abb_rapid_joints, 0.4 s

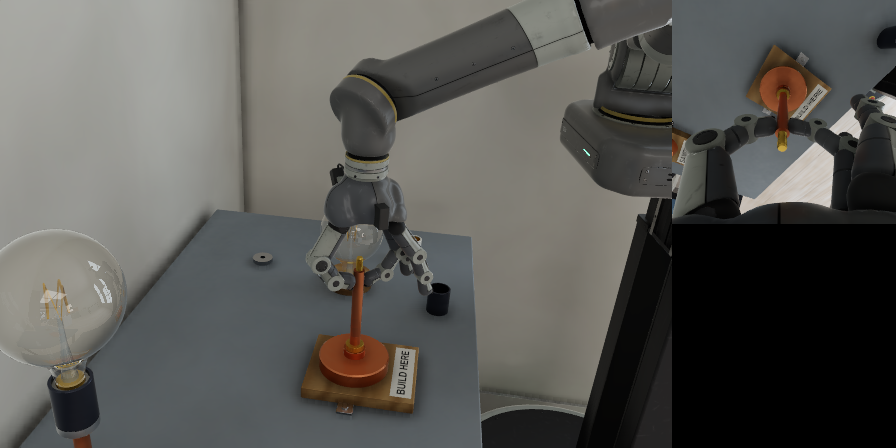R joints -77 66 -66 106 50 73 118, 522 266 170, 0 0 -100, -91 -40 0, 11, tips 0 -20 158, 30 95 176, 0 14 160, -30 95 176. Torso joints 871. Base. Camera 542 1070 656, 2 -90 -44, -100 -4 4
MoveAbsJ [-76.9,65.8,-65.6,105.5,50.0,72.8,117.7], vmax, fine, tool0;
g_MoveTo 11.2;
Set_thumb [0.0,-20.3,157.7];
Set_index [30.3,94.9,175.8];
Set_middle [0.0,14.2,160.3];
Set_ring [-30.3,94.6,176.1];
Set_torso [871.3];
Set_base [0.0,0.0,0.0];

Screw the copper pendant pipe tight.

MoveAbsJ [-77.1,65.4,-65.9,105.7,49.8,73.0,117.8], vmax, fine, tool0;
g_MoveTo 18.4;
Set_thumb [0.0,-25.9,157.1];
Set_index [30.3,99.8,173.4];
Set_middle [0.0,20.3,159.6];
Set_ring [-30.3,99.5,173.7];
